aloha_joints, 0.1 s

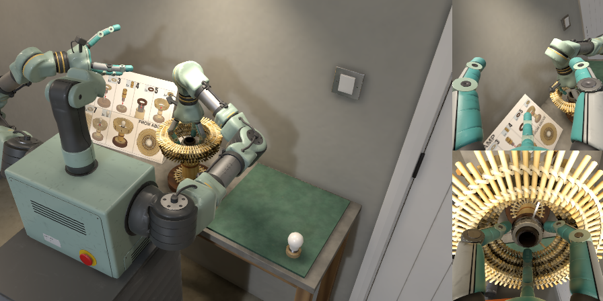R joints 82 5 -61 87 149 -160 -167, 495 14 184, 0 0 -100, 69 -72 0, 61, tips 0 -39 147, 33 20 147, -33 19 146. L joints 65 69 -17 143 -124 65 -66, 430 203 463, 79 -61 -7, -61 -79 0, 142, tips 0 82 147, 71 -41 147, -71 -41 147. Torso joints 337. Base. Camera -493 -588 1034, 72 34 -61, 45 -89 3
[1.126, 1.203, -0.296, 2.490, -2.173, 1.140, -1.151, 1.00, 0.000, 0.082, 0.147, 0.071, -0.041, 0.147, -0.071, -0.041, 0.147, 1.426, 0.092, -1.071, 1.513, 2.605, -2.789, -2.913, 0.43, 0.000, -0.039, 0.147, 0.033, 0.020, 0.147, -0.033, 0.019, 0.146, 0.337, 0.000, 0.000, 0.000]

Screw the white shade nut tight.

[1.127, 1.203, -0.296, 2.490, -2.173, 1.140, -1.151, 1.00, 0.000, 0.082, 0.147, 0.071, -0.041, 0.147, -0.071, -0.041, 0.147, 1.426, 0.091, -1.070, 1.512, 2.612, -2.797, -2.932, 0.43, 0.000, -0.039, 0.147, 0.033, 0.020, 0.147, -0.033, 0.019, 0.146, 0.337, 0.000, 0.000, 0.000]
